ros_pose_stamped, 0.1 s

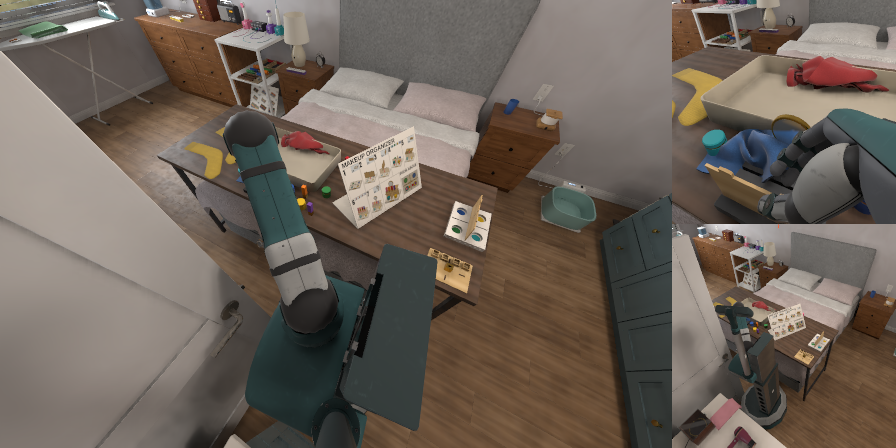R 551 -468 953, 66 8 -75, -4 -99 -14, 20, tips 15 29 125, 21 64 125, 5 65 125. Base. Head -70 55. Camera -35 105 1648, 20 -54 -82, -94 -34 0
pose: {position: {x: 0.5512, y: -0.4680, z: 0.9526}, orientation: {x: -0.935, y: 0.042, z: -0.348, w: 0.058}}
gripper: {position: 0.0203}
thumb: {thumb_x: 0.0150, thumb_y: 0.0293, thumb_z: 0.1247}
index: {index_x: 0.0213, index_y: 0.0644, index_z: 0.1254}
middle: {middle_x: 0.0045, middle_y: 0.0647, middle_z: 0.1255}
base: {forward: 0.0000, left: 0.0000, turn_left: 0.000}
head: {pan: -1.221, tilt: 0.958}

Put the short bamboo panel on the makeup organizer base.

pose: {position: {x: 0.5482, y: -0.4691, z: 0.9303}, orientation: {x: -0.937, y: 0.040, z: -0.342, w: 0.057}}
gripper: {position: 0.0206}
thumb: {thumb_x: 0.0152, thumb_y: 0.0291, thumb_z: 0.1247}
index: {index_x: 0.0216, index_y: 0.0645, index_z: 0.1255}
base: {forward: 0.0001, left: 0.0000, turn_left: 0.000}
head: {pan: -1.220, tilt: 0.959}
